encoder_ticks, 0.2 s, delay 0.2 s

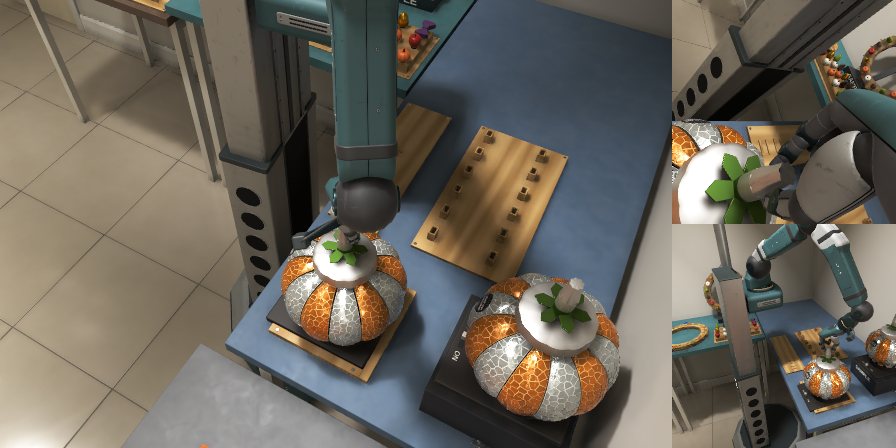R joints 63 52 98 68 171, 225 -351 248, 8 5 -100, -55 83 0, 5, tips 9 32 123, 18 60 124, 7 45 70. Torso joints 935. Base. Camera 418 -864 978, -23 56 -79, 92 38 0
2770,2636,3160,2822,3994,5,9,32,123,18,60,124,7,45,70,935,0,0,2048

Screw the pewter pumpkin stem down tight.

2774,2636,3159,2822,3994,16,15,25,123,15,66,124,7,45,69,935,0,0,2048
